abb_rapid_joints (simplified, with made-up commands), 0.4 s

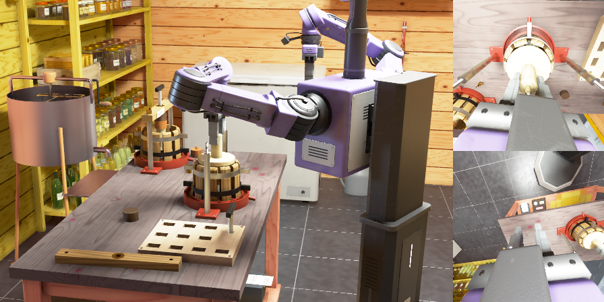R joints 115 62 102 121 -1 -147 -87, 360 -220 341, 0 0 -100, -53 85 0, 27. L joints 122 58 70 124 -40 -105 -62, 406 193 202, 1 1 -100, -38 93 0, 35. Torso joints 700. Base. Camera -875 1520 712, 65 -70 -28, -73 -68 0
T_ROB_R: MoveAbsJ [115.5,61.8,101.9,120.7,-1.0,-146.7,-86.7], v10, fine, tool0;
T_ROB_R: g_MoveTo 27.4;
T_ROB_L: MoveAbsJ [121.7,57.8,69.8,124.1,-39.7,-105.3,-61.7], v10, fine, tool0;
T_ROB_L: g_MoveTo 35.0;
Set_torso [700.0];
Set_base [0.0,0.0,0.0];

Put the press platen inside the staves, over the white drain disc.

T_ROB_L: MoveAbsJ [121.3,58.0,69.6,124.5,-40.6,-104.8,-61.8], v20, fine, tool0;
T_ROB_L: g_MoveTo 0.0;
Set_base [-0.2,0.0,0.0];
